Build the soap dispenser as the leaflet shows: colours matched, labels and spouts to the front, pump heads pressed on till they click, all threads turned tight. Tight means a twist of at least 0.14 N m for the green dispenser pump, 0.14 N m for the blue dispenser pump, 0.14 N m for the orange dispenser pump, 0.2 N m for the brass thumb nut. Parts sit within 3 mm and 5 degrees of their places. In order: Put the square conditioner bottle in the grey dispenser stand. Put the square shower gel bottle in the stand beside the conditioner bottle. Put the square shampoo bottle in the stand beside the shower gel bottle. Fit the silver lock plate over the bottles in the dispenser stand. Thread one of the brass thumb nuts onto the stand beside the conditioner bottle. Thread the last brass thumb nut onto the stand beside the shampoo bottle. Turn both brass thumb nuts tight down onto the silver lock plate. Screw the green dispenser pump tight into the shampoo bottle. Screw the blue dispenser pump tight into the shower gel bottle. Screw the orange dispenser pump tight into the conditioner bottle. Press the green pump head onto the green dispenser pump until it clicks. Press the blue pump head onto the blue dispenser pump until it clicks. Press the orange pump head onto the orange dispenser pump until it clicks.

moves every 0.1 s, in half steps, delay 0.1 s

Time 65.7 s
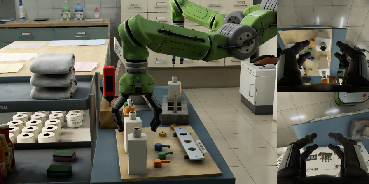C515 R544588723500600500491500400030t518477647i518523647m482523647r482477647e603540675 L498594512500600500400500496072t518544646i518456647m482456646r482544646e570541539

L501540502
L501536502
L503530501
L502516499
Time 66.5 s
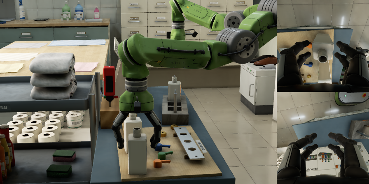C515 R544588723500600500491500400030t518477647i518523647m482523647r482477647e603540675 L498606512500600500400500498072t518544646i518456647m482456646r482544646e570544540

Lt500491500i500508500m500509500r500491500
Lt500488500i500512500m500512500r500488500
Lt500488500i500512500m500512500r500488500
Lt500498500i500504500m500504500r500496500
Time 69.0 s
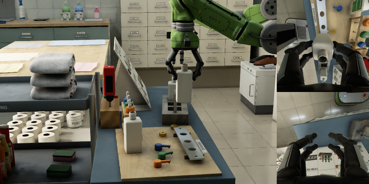C515 R544588723500600500491500400030t518477647i518523647m482523647r482477647e603540676 L538575587499600499400499503045t518530646i518469646m482469646r482530646e606541562

L528480623501504497500
Re500502500 L512486625e467468545
L499490626e456472556
Re498502501 L487496627504502500500e451472564
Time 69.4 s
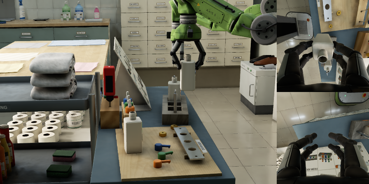C515 R544588723500600500491500400030t518477647i518523647m482523647r482477647e603540676 L543571613500600498400500505045t518530646i518469646m482469646r482530646e602535569

L477504625e446478573
L472520618e449490574
Re499494498 L472540608503502503500e452508571
L479566583
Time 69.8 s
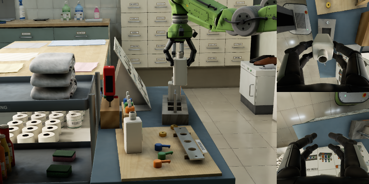C515 R544588724500600500491500400030t518477647i518523647m482523647r482477647e603541676 L538575638501600498400501506045t518530646i518469646m482469646r482530646e591530584

L486584554
L496580526
L499560509
L502532499
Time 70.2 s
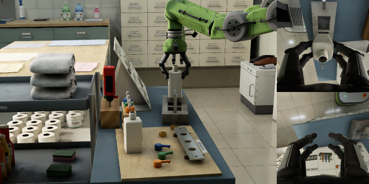C515 R544588724500600500491500400030t518477647i518523647m482523647r482477647e603540675 L535591649501600499400501506045t518530646i518469646m482469646r482530646e586536593

L501512497503500501500
hold
hold
hold
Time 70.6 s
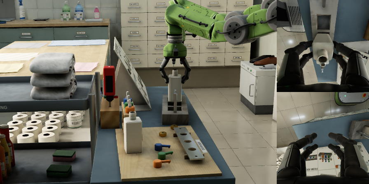C515 R544588723500600500491500400030t518477647i518523647m482523647r482477647e603540675 L535594649500600500400500506045t518530646i518469646m482469646r482530646e586538592

hold
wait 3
L502498495
hold
hold
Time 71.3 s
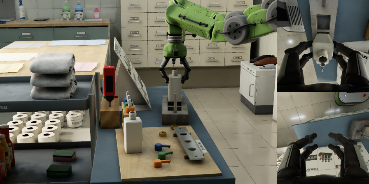C515 R544588723500600500491500400030t518477647i518523647m482523647r482477647e603540675 L535594649500600500400500506045t518530646i518469646m482469646r482530646e587538592

hold
L501514497
L500530496
L502536495
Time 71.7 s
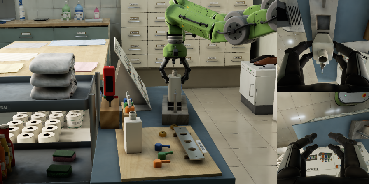C515 R544588723500600500491500400030t518477647i518523647m482523647r482477647e603539675 L534595649500600500400500507045t518530646i518469646m482469646r482530646e587539592

L503532497
L501530497
L501526497
L501516497
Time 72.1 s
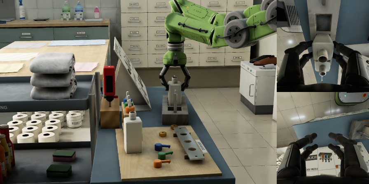C515 R544588724500600500491500400030t518477647i518523647m482523647r482477647e603540675 L534602648500600500400500507045t518530646i518469646m482469646r482530646e587542592

L503506497
hold
hold
Lt500479494i500530490m500531490r500470490
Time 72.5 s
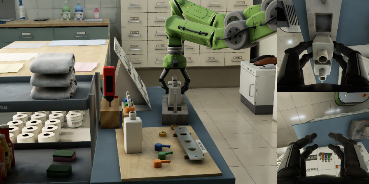C515 R544588723500600500491500400030t518477647i518523647m482523647r482477647e603540675 L534604648500600500400500507045t518530646i518469646m482469646r482530646e587542591

Lt500493499i500511498m500511498r500489498
Lt500501500i500499500m500499500r500501500
Lt500501500i500499500m500499500
Lt500501500i500499500m500499500r500501500
Lt500502500i500498500m500499500r500501500
Lt500505500i500495500m500495500r500505500
Lt500511500i500490500m500489500r500512500
Lt500509500r500510500
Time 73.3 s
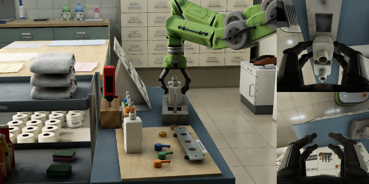C515 R544588723500600500491500400030t518477647i518523647m482523647r482477647e603540675 L534604648500600500400500506057t518536646i518464646m482464646r482536646e587542591

Lm500494500
hold
hold
L501494497
L501470497
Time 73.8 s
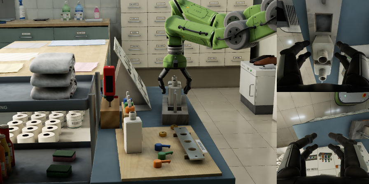C515 R544588723500600500491500400030t518477647i518523647m482523647r482477647e603540675 L534604648500600500400500506071t518544646i518456646m482456646r482544646e587542591

L498444490
L484442457500498500500
L471454421500494500500
L462466395500492500500
